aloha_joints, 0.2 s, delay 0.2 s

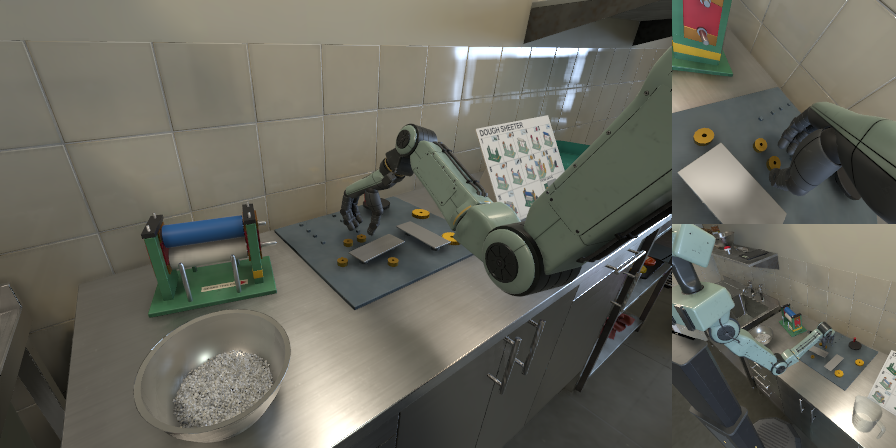R joints 34 22 91 20 -82 -33, 627 -269 57, 0 0 -100, 100 2 0, 37, tips 20 28 148, 27 84 150, 6 84 149, -16 85 146. Torso joints 750. Base. Camera 209 378 448, 55 -71 -45, -79 -61 -2
[0.599, 0.380, 1.584, 0.357, -1.427, -0.573, 0.32, 0.020, 0.028, 0.148, 0.027, 0.084, 0.150, 0.006, 0.084, 0.149, -0.016, 0.085, 0.146, 0.750, 0.000, 0.000, 0.000]

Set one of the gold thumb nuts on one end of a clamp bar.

[0.599, 0.364, 1.537, 0.361, -1.368, -0.596, 0.32, 0.020, 0.028, 0.148, 0.027, 0.083, 0.150, 0.006, 0.084, 0.149, -0.016, 0.085, 0.146, 0.750, 0.000, 0.000, 0.000]
